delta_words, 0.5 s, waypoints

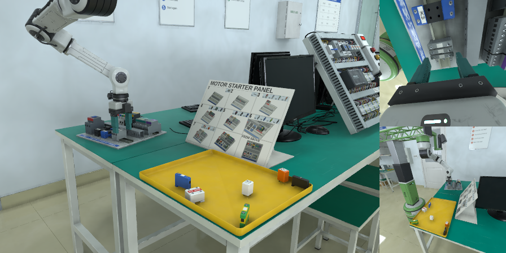R -293 352 1260, -1 100 0, 60 0 80, 63. Base. Camera 418, 0 26 96, 100 0 0

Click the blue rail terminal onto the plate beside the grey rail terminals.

R right 49 up 47 near 77 ccw 16 open 4 B500500500
